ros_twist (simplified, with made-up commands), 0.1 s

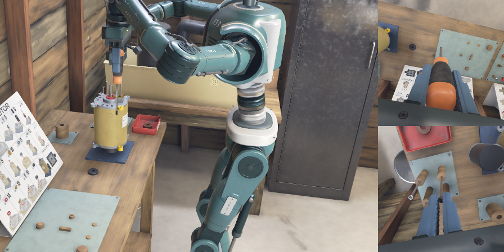R 507 -211 216, 0 -1 -100, -1 100 -1, 7. L 383 299 452, 1 0 -100, 1 100 0, 29. Base. Camera 61 1607 921, 7 -90 -43, -99 -11 7

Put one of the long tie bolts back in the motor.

right_twist: {linear: {x: 0.001, y: -0.003, z: 0.222}, angular: {x: 0.00, y: 0.00, z: 0.00}}
right_gripper: {position: 0.000}
left_twist: {linear: {x: 0.000, y: 0.000, z: 0.000}, angular: {x: 0.00, y: 0.00, z: 0.00}}
left_gripper: {position: 0.001}
cmd_vel: {linear: {x: 0.000, y: 0.000}, angular: {z: 0.00}}
